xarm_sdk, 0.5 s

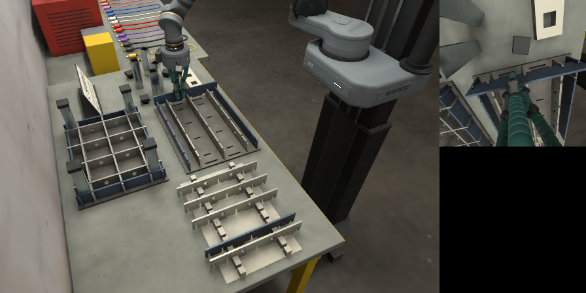R 507 -328 53, 0 0 -100, -87 -50 0, 11. Base. Camera 806 684 783, -30 -65 -70, -91 42 0
arm.set_servo_cartesian([506.8, -328.4, 53.5, -180.0, 0.3, -60.1])
arm.set_gripper_position(73)
base.move(0.0, 0.0, 0.0)

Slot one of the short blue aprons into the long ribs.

arm.set_servo_cartesian([507.0, -327.9, 33.4, -180.4, 0.1, -60.1])
arm.set_gripper_position(3)
